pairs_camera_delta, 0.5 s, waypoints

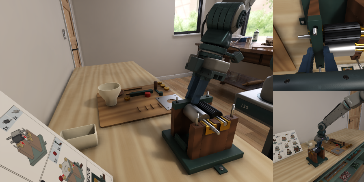R 167 20 441, -26 92 29, 27 36 -89, 19. Base. Camera 342, -6 -92 -39

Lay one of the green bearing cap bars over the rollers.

rotation rx=+0.0 ry=+0.1 rz=+0.0 grip=+15
